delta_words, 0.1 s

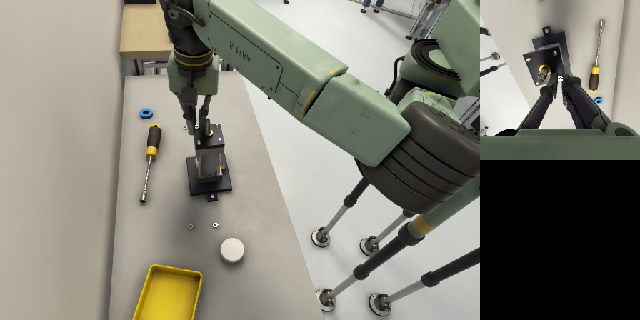R -55 421 431, 0 100 0, -100 0 2, 7. Base. Camera 584, 6 78 62, 100 -8 0

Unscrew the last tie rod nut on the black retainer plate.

R away 1 ccw 26 open 15 B500500500
